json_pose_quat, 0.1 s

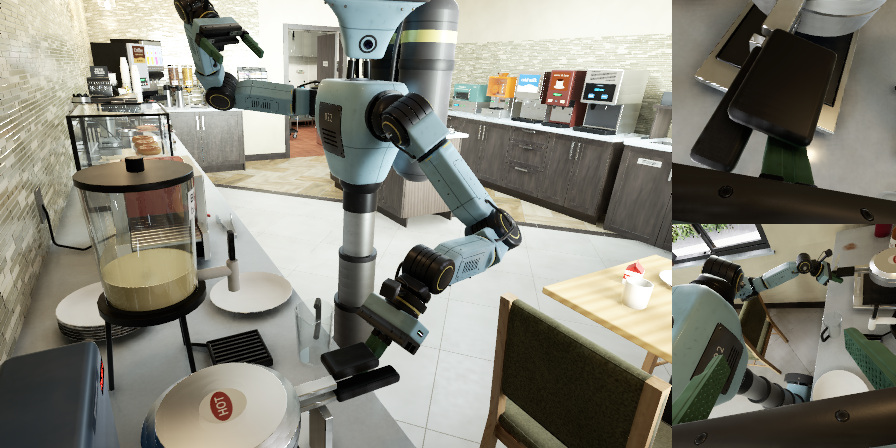R 333 -40 626, -37 75 -55, 92 37 -13, 110. L 316 570 138, 71 15 -69, 20 -98 0, 0. Camera 602 1048 607, -42 -84 -36, -90 44 2
{"right": {"position": [0.333, -0.040, 0.626], "rotation": [0.422, -0.519, -0.711, -0.218], "gripper": 0.110}, "left": {"position": [0.316, 0.570, 0.138], "rotation": [0.040, -0.914, -0.092, -0.392], "gripper": 0.000}}

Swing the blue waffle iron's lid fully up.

{"left": {"position": [0.316, 0.570, 0.159], "rotation": [0.040, -0.913, -0.092, -0.396]}}
